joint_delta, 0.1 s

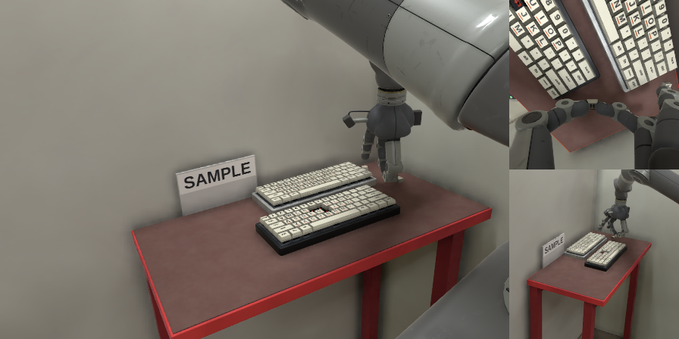R joints 4 63 -60 87 40 74 -55, 536 -421 61, 4 -4 -100, 72 -69 5, 9, tips 0 -20 158, 30 111 168, 0 12 160, -30 111 168. Torso joints 740. Camera 44 319 443, 75 -55 -38, -61 -79 -8

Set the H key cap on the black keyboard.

R415513452560538507643491t500503499i500500500m500497499r500500500 T501
